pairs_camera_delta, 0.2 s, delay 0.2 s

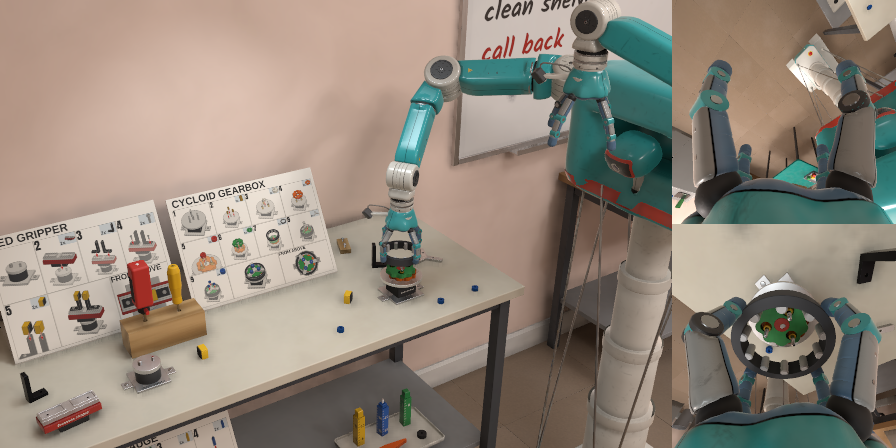R 169 71 2113, 1 89 45, 80 -28 53, 100, tips 0 -58 123, 57 0 123, 0 56 123, -57 0 123. L 459 -171 1521, 1 89 45, -53 -38 76, 126, tips 0 73 123, 73 0 123, 0 -73 123, -73 0 123. Base. Camera 1151, -1 -89 -45

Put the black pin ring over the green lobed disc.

R: position x=+2 y=+4 z=+1 rotation rx=+0.0 ry=-0.4 rz=-0.3 grip=-14 thumb thumb_x=+0 thumb_y=+10 thumb_z=+1 index index_x=-16 index_y=-3 index_z=+1 middle middle_x=+0 middle_y=-15 middle_z=+0 ring ring_x=+16 ring_y=-3 ring_z=+1 | L: position x=+0 y=+0 z=+0
